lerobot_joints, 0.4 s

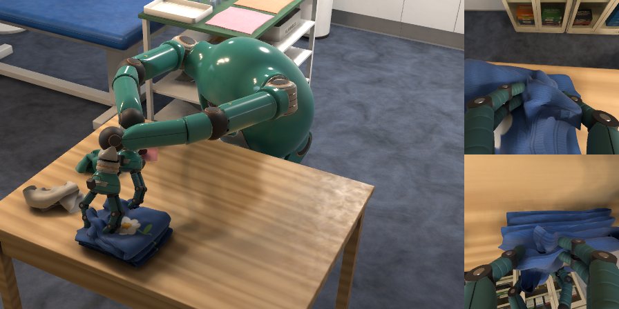R joints 136 19 -89 48 -88 53 133, 709 176 847, 48 36 -80, -38 91 18, 49, tips 0 -33 146, 12 32 147, -12 33 147. L joints 128 36 -82 31 -108 75 -45, 821 212 848, 47 25 -85, 34 -94 -9, 51, tips 0 34 145, 12 -32 147, -12 -37 146. Torso joints 277. Base. Camera 1564 1399 1978, -61 -57 -55, -70 72 2
{"right_j1.pos": 136.0, "right_j2.pos": 18.8, "right_j3.pos": -89.1, "right_j4.pos": 48.2, "right_j5.pos": -88.3, "right_j6.pos": 53.4, "right_j7.pos": 133.2, "right_grip.pos": 39, "right_thumb_x.pos": 0.0, "right_thumb_y.pos": -33.3, "right_thumb_z.pos": 145.7, "right_index_x.pos": 11.5, "right_index_y.pos": 32.4, "right_index_z.pos": 146.5, "right_middle_x.pos": -11.5, "right_middle_y.pos": 32.5, "right_middle_z.pos": 146.7, "left_j1.pos": 128.5, "left_j2.pos": 35.9, "left_j3.pos": -81.6, "left_j4.pos": 31.3, "left_j5.pos": -108.1, "left_j6.pos": 74.7, "left_j7.pos": -45.1, "left_grip.pos": 41, "left_thumb_x.pos": 0.0, "left_thumb_y.pos": 33.6, "left_thumb_z.pos": 145.5, "left_index_x.pos": 11.5, "left_index_y.pos": -32.3, "left_index_z.pos": 146.7, "left_middle_x.pos": -11.5, "left_middle_y.pos": -37.3, "left_middle_z.pos": 146.4, "t1.pos": 276.9, "forward.pos": 0.0, "left.pos": 0.0, "turn_left.pos": 0.0}

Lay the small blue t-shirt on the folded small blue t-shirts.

{"right_j1.pos": 136.4, "right_j2.pos": 19.9, "right_j3.pos": -90.4, "right_j4.pos": 50.8, "right_j5.pos": -90.4, "right_j6.pos": 52.4, "right_j7.pos": 135.8, "right_grip.pos": 49, "right_thumb_x.pos": 0.0, "right_thumb_y.pos": -39.9, "right_thumb_z.pos": 145.7, "right_index_x.pos": 11.5, "right_index_y.pos": 39.1, "right_index_z.pos": 146.5, "right_middle_x.pos": -11.5, "right_middle_y.pos": 39.3, "right_middle_z.pos": 146.7, "left_j1.pos": 128.2, "left_j2.pos": 37.1, "left_j3.pos": -81.5, "left_j4.pos": 34.3, "left_j5.pos": -108.5, "left_j6.pos": 73.6, "left_j7.pos": -42.6, "left_grip.pos": 51, "left_thumb_x.pos": 0.0, "left_thumb_y.pos": 40.3, "left_thumb_z.pos": 145.3, "left_index_x.pos": 11.5, "left_index_y.pos": -39.0, "left_index_z.pos": 146.7, "left_middle_x.pos": -11.5, "left_middle_y.pos": -44.9, "left_middle_z.pos": 146.3, "t1.pos": 276.9, "forward.pos": 0.0, "left.pos": -0.1, "turn_left.pos": 0.0}
